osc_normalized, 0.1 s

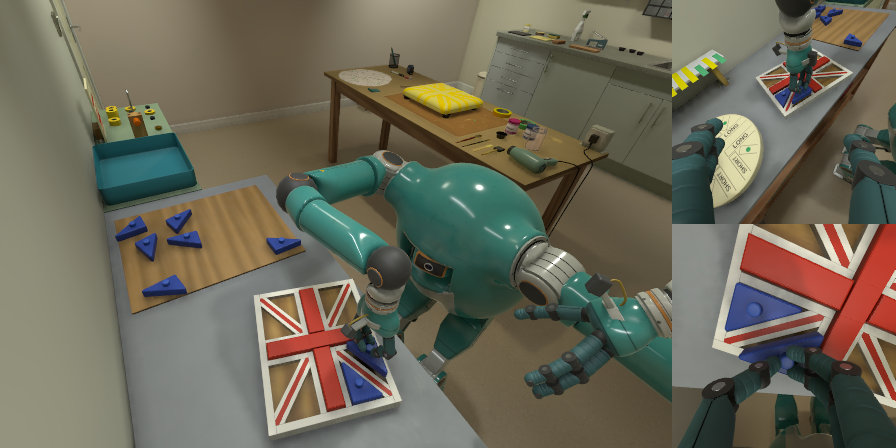R 426 100 74, 0 -1 -100, 4 -100 1, 5, tips 0 -11 144, 12 11 146, -12 10 146. L 312 308 251, 51 -53 -68, -82 -54 -20, 126, tips 0 75 145, 12 -74 147, -12 -74 147. Base. Camera 746 347 709, -50 -60 -63, -80 60 5

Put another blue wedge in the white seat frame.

[0.002, 0.002, -0.016, 0.000, 0.000, 0.000, 1.00, 0.000, 0.000, 0.000, 0.000, 0.000, 0.000, 0.000, 0.000, 0.000, 0.000, 0.000, 0.000, 0.000, 0.000, 0.000, -1.00, 0.000, 0.000, 0.000, 0.000, 0.000, 0.000, 0.000, 0.000, 0.000, 0.000, 0.000, 0.000]
